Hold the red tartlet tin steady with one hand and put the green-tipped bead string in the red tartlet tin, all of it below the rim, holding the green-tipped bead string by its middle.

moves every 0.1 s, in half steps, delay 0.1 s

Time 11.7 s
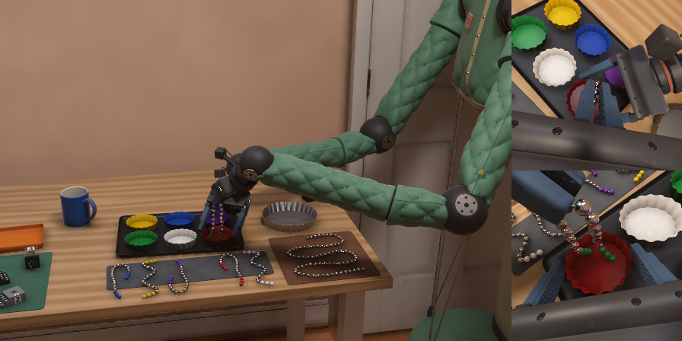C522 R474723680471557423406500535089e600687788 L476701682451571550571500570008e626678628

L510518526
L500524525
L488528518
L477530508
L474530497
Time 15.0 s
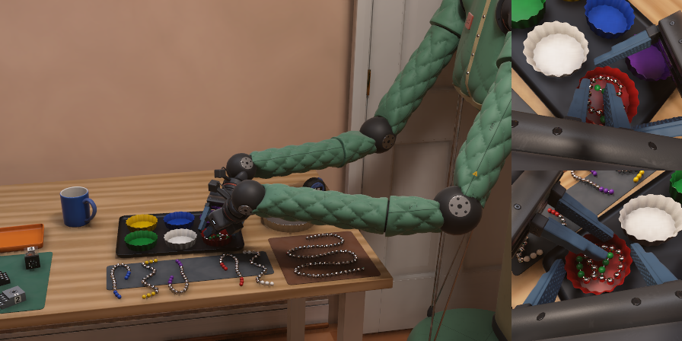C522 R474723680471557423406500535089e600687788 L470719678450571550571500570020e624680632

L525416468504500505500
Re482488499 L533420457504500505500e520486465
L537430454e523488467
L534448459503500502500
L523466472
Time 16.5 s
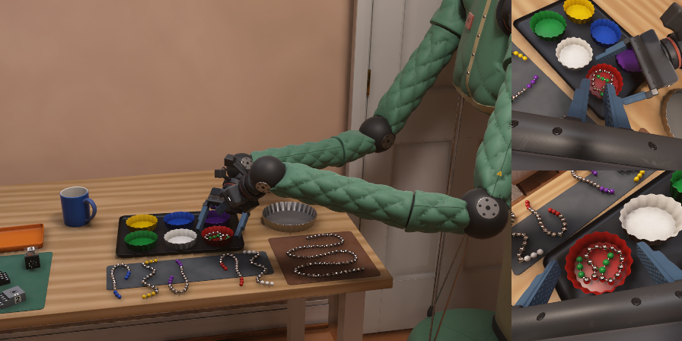C522 R474722680472557423406500535104e599687789 L480698665448567553571500570020e633676620

R506436517
R513414535
R519414545
R519434547
R514456536e494502524
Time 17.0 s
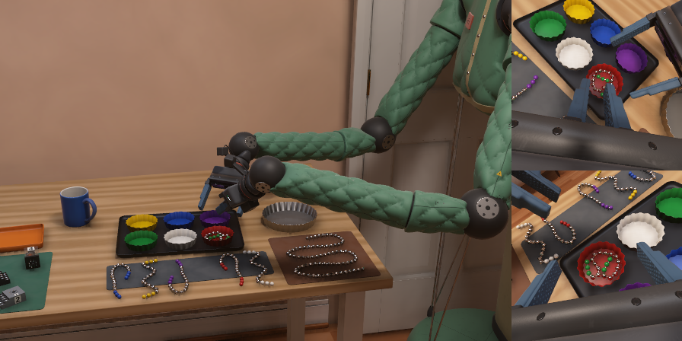C522 R477705687471557423406500535104e601691795 L480698665448567553571500570020e633676620

R508480518
hold
hold
R502496501
hold
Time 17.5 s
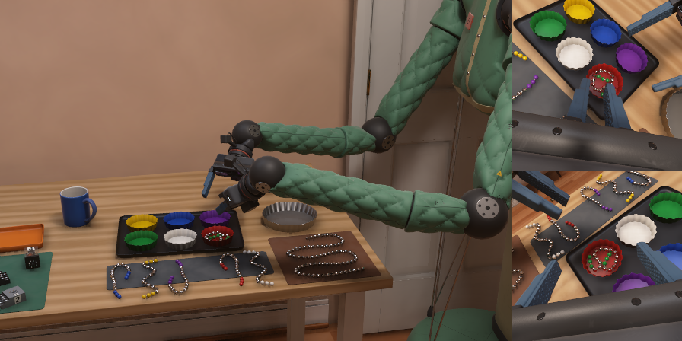C522 R478701691471557423406500535104e601691798 L480698665448567553571500570020e633676620

hold
hold
hold
hold
hold
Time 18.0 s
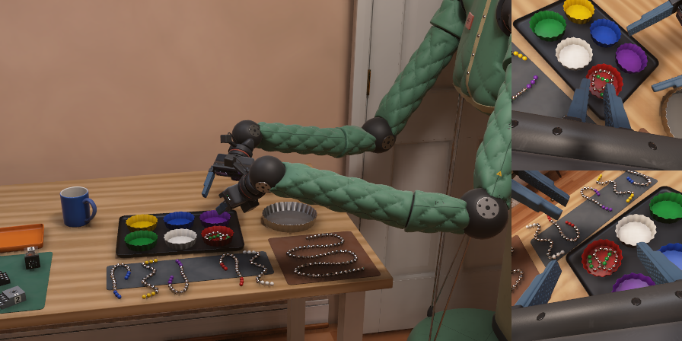C522 R478701691471557423406500535104e601691798 L480698666448567553571500570020e633676620

hold
hold
hold
hold
hold
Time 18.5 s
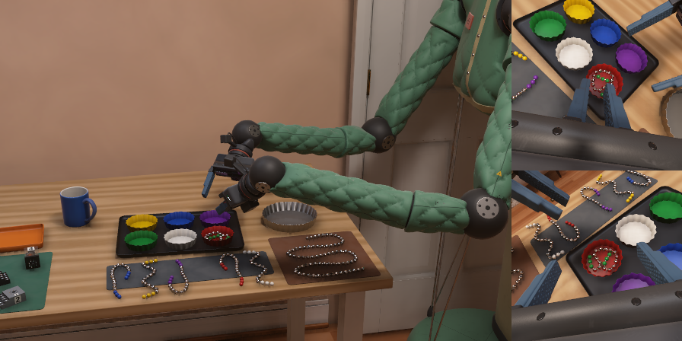C522 R478701691471557423406500535104e601691798 L480698665448567553571500570020e633676620

done
